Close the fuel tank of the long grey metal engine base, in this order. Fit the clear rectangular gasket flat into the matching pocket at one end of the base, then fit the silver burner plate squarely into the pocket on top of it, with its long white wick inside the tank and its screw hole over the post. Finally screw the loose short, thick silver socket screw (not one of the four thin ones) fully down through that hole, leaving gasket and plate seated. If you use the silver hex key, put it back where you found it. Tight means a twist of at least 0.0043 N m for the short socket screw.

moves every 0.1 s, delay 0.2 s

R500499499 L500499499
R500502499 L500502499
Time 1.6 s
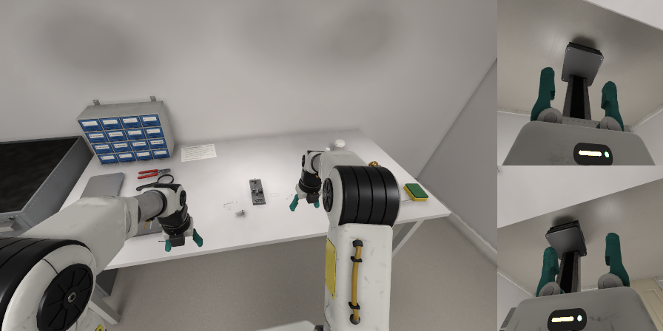C539 R545649376500600500599500516072e537559307 L451643336500600500599500516072e448548270

R500508499e500510501 L500509499e500509501
R499517499e500518500 L499517499e500518500
R499523499e500523501 L499523499e500523501
R500525499e500523502 L500525499e500523503
R500524499e500523502 L500524499e500522502
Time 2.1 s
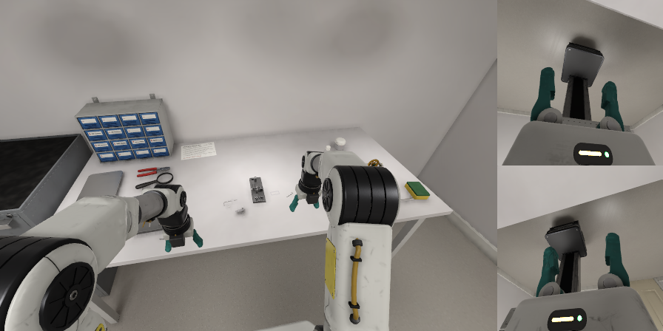C539 R545650376500600500599500516072e537559308 L451643336500600500599500516072e448548271

R500521499e500522501 L500521499e500521501
R500517499e500520499 L500518499e500521499
R500511499e500518497 L500512499e500519497
hold
hold
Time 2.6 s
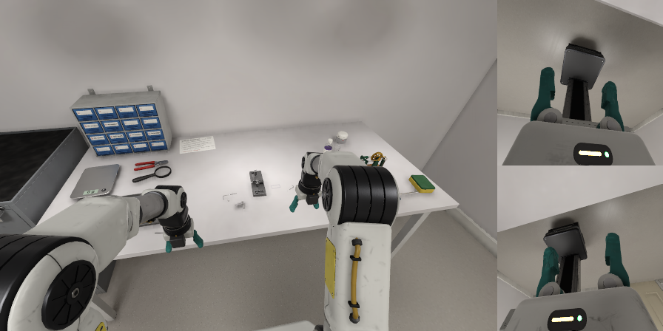C539 R545649376500600500599500516072e537559307 L451643336500600500599500516072e448548270

hold
hold
hold
R484506516506501501500
R469512533511501501500
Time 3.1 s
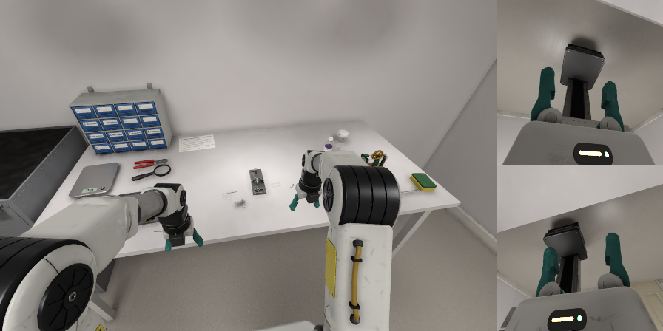C539 R545649376500600500599500516072e537559307 L451643336500600500599500516072e448548270

R462516540514502501500
R461516541515502502500
R460515541515502502500
R461515541515501502500
R462515540515501502500
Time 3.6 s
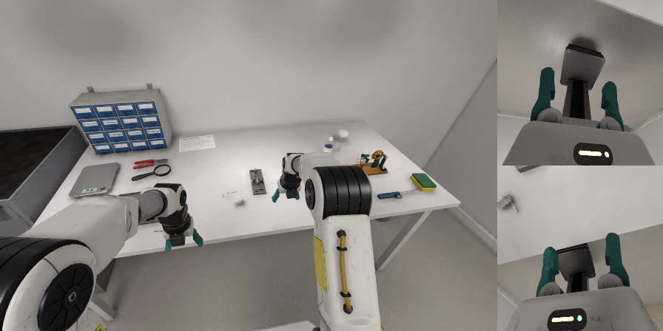C539 R528657396498598521599499513072e531567316 L451643336500600500599500516072e448548270

R464515539515502502500
R471516533512501502500
R480518527508501502500
R490519521
R496520516 L500499499
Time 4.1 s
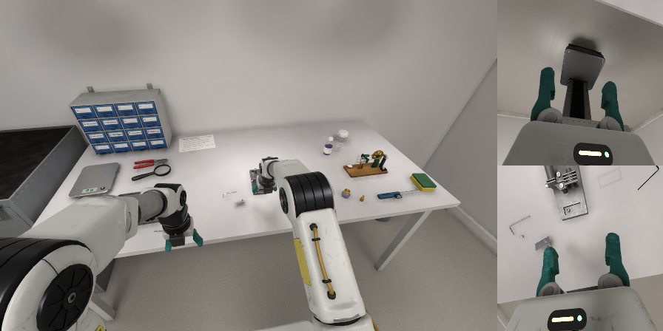C539 R512666415496591540599500511072e524580325 L451643336500600500599500516072e448548270

R498521514
R498519513
R499512508
hold
hold
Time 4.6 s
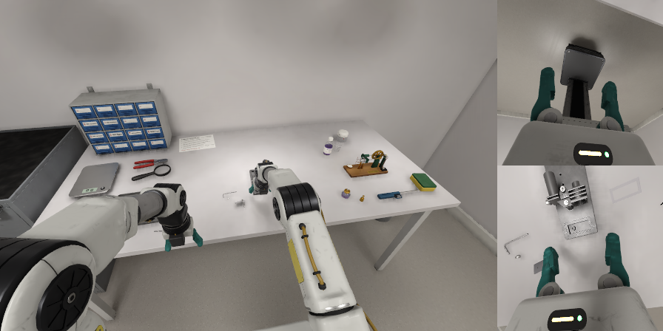C539 R510675422496591541599500510072e523593330 L451643336500600500599500516072e448548270

hold
hold
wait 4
R500498499
hold
hold
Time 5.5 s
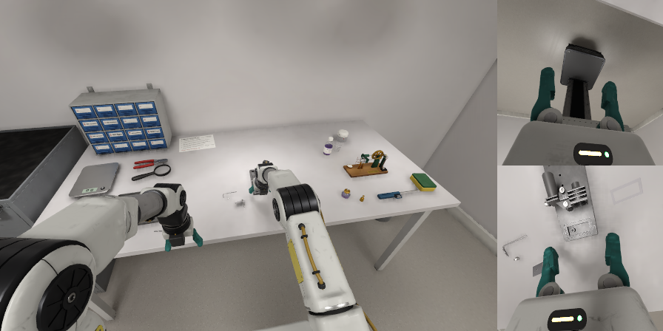C539 R510675422495591542599500510072e523592331 L451643336500600500599500516072e448548270

hold
R500508503
R500517508
R500516510
R499509509
R499504508
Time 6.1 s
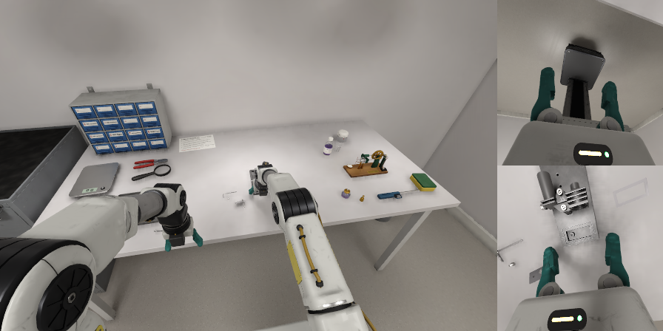C539 R510681425496591541599500510072e523600333 L451643336500600500599500516072e448548270

R499502507
R499501504
hold
hold
R500499498
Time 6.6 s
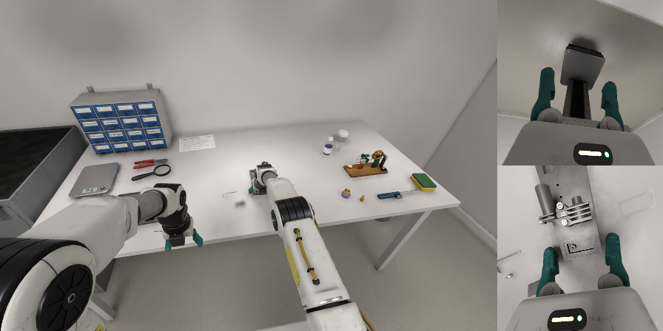C539 R510682428496591542599500510072e523606334 L451643336500600500599500516072e448548270

hold
hold
R500499499500500500478
hold
hold
hold
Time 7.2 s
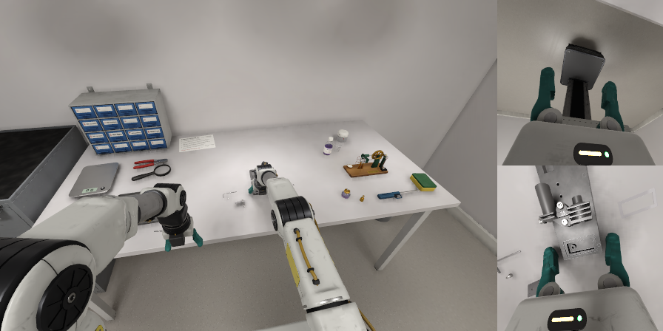C539 R510682428495591542599500510072e523606334 L451643336500600500599500516072e448548270

hold
hold
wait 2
R502499488
R503499476
R503499469
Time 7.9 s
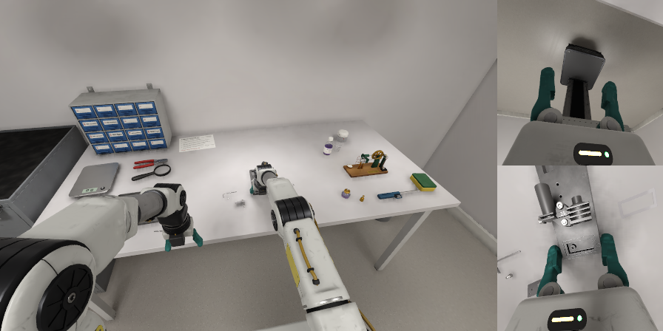C539 R510682428496591542599500510058e523604333 L451643336500600500599500516072e448548270

R503499468
R504499470
R504499470
R503499470
R503499470
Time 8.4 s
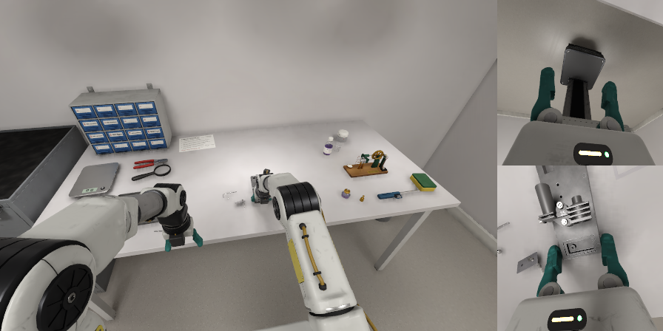C539 R512682413495591542599500510058e523586328 L451643336500600500599500516072e448548270

R503499471
R503499472
R503499471
R504499473
R502499482500500500500
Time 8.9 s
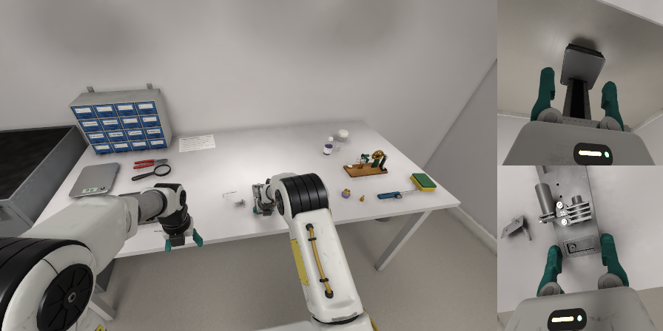C539 R513682398495591542599500510058e523576322 L451643336500600500599500516072e448548270

R501500493500500500514
hold
hold
hold
R500499500
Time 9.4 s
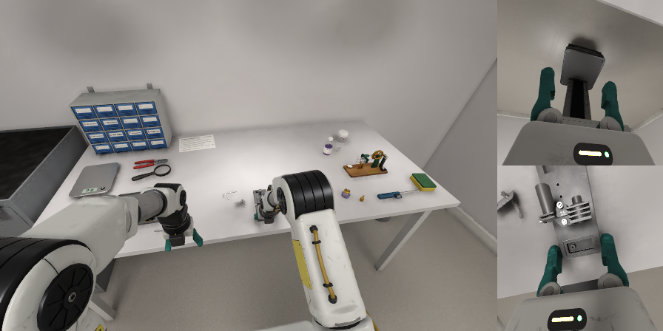C539 R514682392495591542599500511059e523574321 L451643336500600500599500516072e448548270

hold
hold
hold
R501486497
R504474497501500500476
R518477503502499500500
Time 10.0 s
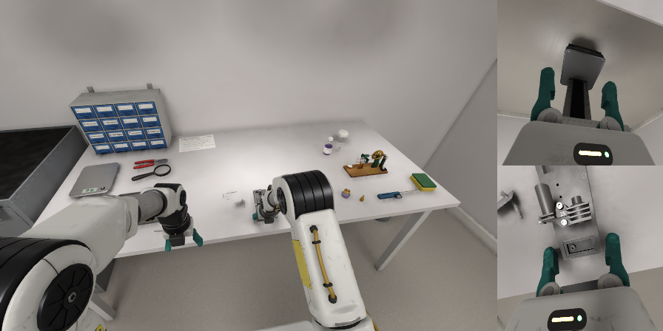C539 R514680392495591542599500511072e523573320 L451643336500600500599500516072e448548270

R533486513503497500500
R542493520503496501500
R542495525504496501480
R531497532506497501500
R516498541509497501500
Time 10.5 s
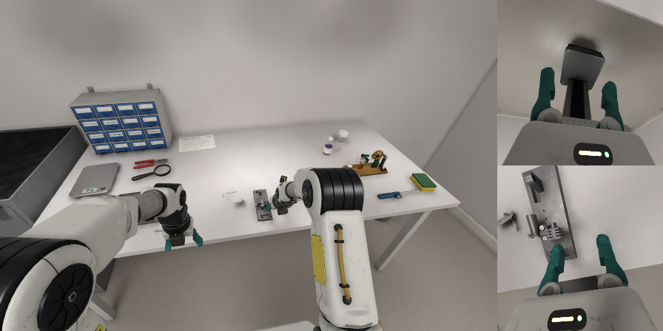C539 R530673399493588546599500515044e538571320 L451643336500600500599500516072e448548270

R503500549510497502500
R495501554511497502500
R492502552510498502500
R492502546509498502500
R493504533506499501500
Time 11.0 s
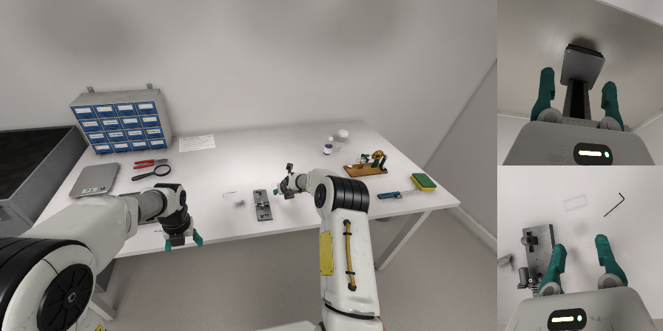C539 R533674425488580559598500520044e544588329 L451643336500600500599500516072e448548270

R495505522
R495505517
R495505514
R496504508
hold
